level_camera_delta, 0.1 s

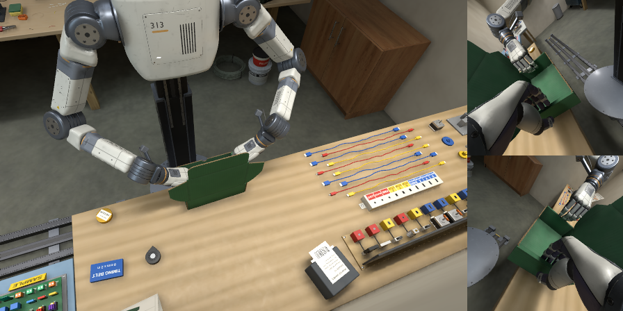R -132 943 527, 5 100 2, 93 -6 37, 23, tips 15 28 125, 21 66 125, 4 66 125, -13 67 122, -27 69 109. L 93 912 619, -1 100 -1, 93 1 37, 23, tips 15 -28 124, 21 -66 125, 4 -66 125, -12 -66 122, -27 -68 109. Base. Camera 1002, 5 81 58, 100 -7 0

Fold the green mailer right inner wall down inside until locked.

R497461499498500505501t500500500i500500500m500500500r500500500l500500500 L502507501501500499504t500499500i500500500m500493504r500500500l500500500 B500500500
